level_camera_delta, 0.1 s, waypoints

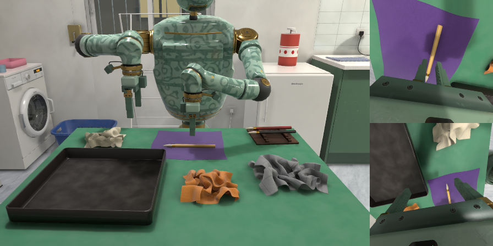R -176 302 937, -1 100 1, 7 -1 100, 110. L 27 411 995, -1 100 0, -4 0 -100, 22. Base. Camera 479, 0 36 93, 100 1 0

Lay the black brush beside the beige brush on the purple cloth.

R500501500499500500500 L541493511500501500503 B500500500
